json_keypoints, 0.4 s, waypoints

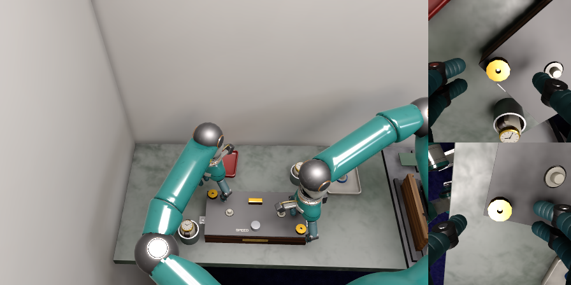R 375 -19 893, 0 0 -100, 98 -21 0, 66, tips 0 -42 146, 12 41 147, -12 41 147. L 585 142 894, 0 0 -100, -96 -28 0, 66, tips 0 42 145, 12 -41 147, -12 -41 147. Base. Camera -27 391 1963, 56 -24 -79, -45 -89 -4
{"right": {"points": [374.7, -19.0, 1013.3, 332.7, -9.7, 893.3, 416.7, -28.2, 893.3], "thumb": [0.0, -42.1, 145.8], "index": [11.5, 41.0, 146.7], "middle": [-11.5, 41.0, 146.9]}, "left": {"points": [585.2, 142.6, 1013.6, 543.4, 130.0, 893.8, 626.1, 154.3, 893.4], "thumb": [0.0, 42.1, 145.3], "index": [11.5, -41.4, 146.7], "middle": [-11.5, -41.1, 146.9]}, "base": [0.0, 0.0, 0.000]}

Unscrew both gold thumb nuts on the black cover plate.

{"right": {"points": [375.1, -18.6, 1006.7, 343.1, -11.6, 886.7, 406.7, -25.3, 886.6], "thumb": [0.0, -30.1, 145.8], "index": [11.5, 29.0, 146.7], "middle": [-11.5, 29.0, 146.9]}, "left": {"points": [584.5, 143.0, 1006.6, 552.9, 133.3, 886.8, 615.1, 151.9, 886.4], "thumb": [0.0, 30.1, 145.3], "index": [11.5, -29.4, 146.7], "middle": [-11.5, -29.1, 146.9]}, "base": [-0.1, 0.1, 0.000]}
